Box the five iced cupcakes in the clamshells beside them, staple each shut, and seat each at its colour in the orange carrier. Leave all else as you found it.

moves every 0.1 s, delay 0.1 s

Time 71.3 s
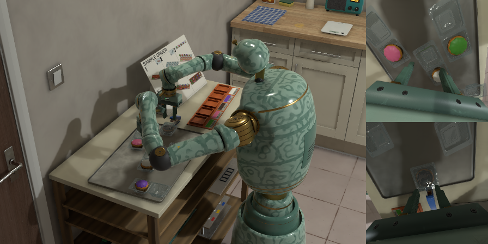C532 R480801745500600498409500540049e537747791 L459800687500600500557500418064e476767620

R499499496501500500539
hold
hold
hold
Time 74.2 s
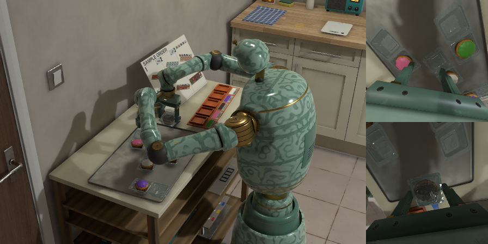C532 R480798742500600500412500548073e535745786 L457801699501600500542500409064e474767630

R538497547500530499500 L494502558500522501500e500501558
R540500548500531499500 L493502558501523501500
R541500548500531499500 L493502557501522501500
R541500548500531499500 L493502557501521501500
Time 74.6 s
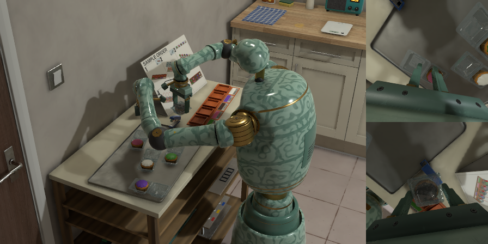C532 R496796762499600500440499580074e549738805 L453802723501600500512500401026e474768654

R540500548500531499500 L493502553501520501500
R540500547500530499500 L495502542501516501500
R540500547500531499500 L497501529501512501500
R540500547500531499500 L499500515
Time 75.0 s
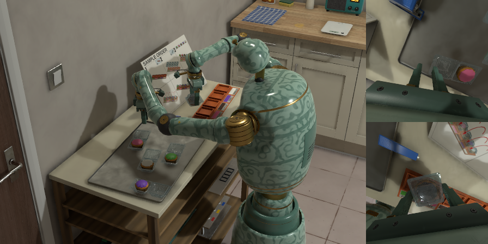C532 R512796782500600500480500598074e570735819 L451803743501600499486499401026e482767679

R539500547500531499500 L500500505500502502500
R539500546500530500500
R536502543500528500500
R527507532500521499500 L500499499501500500500
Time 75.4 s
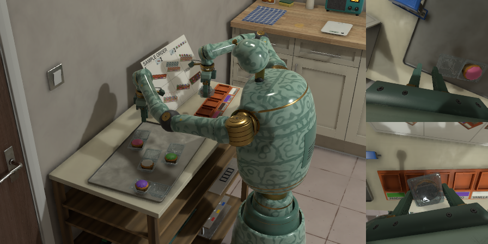C532 R528796801499600500524500597074e593736827 L451804745500600499482499402026e484766684

R516512519500512499500
R507510508501505499500
R503504503
L501499500
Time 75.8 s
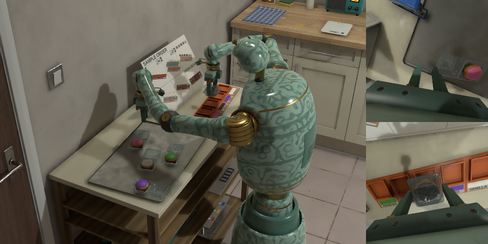C532 R534800809500600500539500592073e603740829 L450803745500600500482500402026e484766683

R501499500500500500500
R500501500 L501501500
R500512499 L501512499
R500523499 L501523499
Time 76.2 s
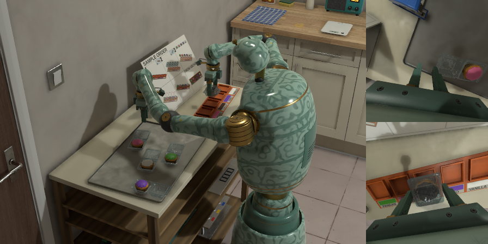C532 R534800809500600500539500592073e603740829 L451804745500600500482500402026e484766683

R500528499 L500528499
R500526499 L500525499
R500519499 L500515497
R500511500500500501505 L499505494
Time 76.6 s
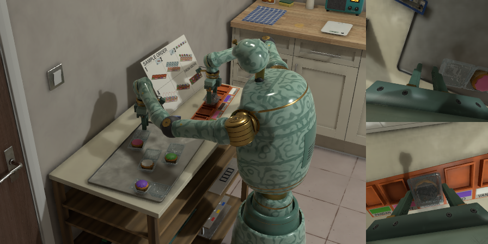C532 R534812809501600500539500592074e602744829 L451815745500600500482500402026e485772682

L499499494
L499496494
L500484494
R501498499 L499472492
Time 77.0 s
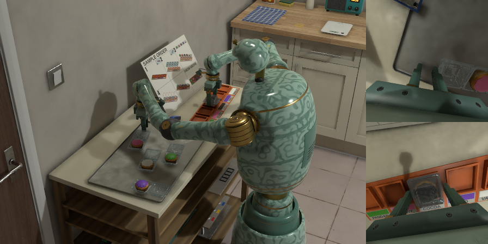C532 R534814809500600500539500592079e602746829 L450814743500600500482500402026e484773680

R501487499 L498466487
R500475499 L498468482
R500471500 L497473477e485483477
R501474500 L496479474e485484473
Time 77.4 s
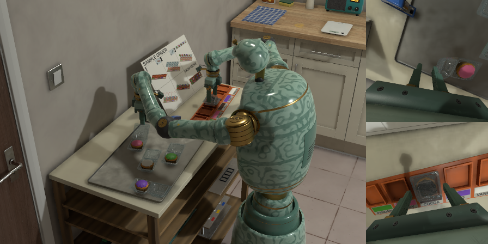C532 R533807808499600500539500592079e602744829 L449801737500600500482500402026e480768675

R501484500 L495483470e486486470
L494487467e488486467
R500499499 L494494466e490491466
L494500467499500499514e494499468
